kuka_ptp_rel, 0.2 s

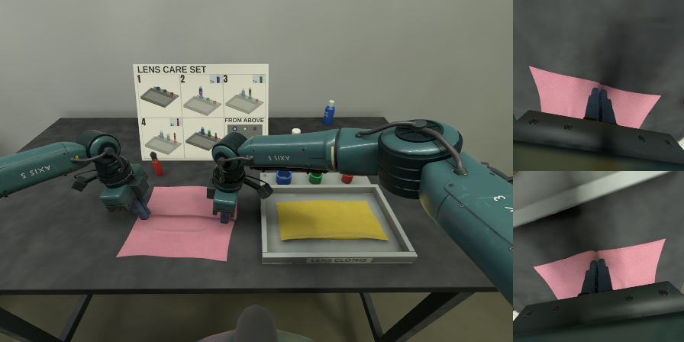R joints 85 0 -107 66 -84 65 -22, 492 79 15, 0 15 -99, -100 6 1, 2. L joints 75 52 -88 84 -91 75 -62, 504 288 15, -1 -14 -99, 100 -5 0, 2. Torso joints 422. Base. Head 0 41. Camera 113 0 498, 76 0 -66, 0 -100 0

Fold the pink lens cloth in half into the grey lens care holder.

R: PTP_REL {A1 0.31, A2 0.16, A3 0.13, A4 0.39, A5 0.07, A6 0.18, A7 0.19}
R: GRIP(4.4)
L: PTP_REL {A1 0.27, A2 0.30, A3 0.13, A4 0.34, A5 0.11, A6 0.33, A7 0.05}
L: GRIP(3.7)
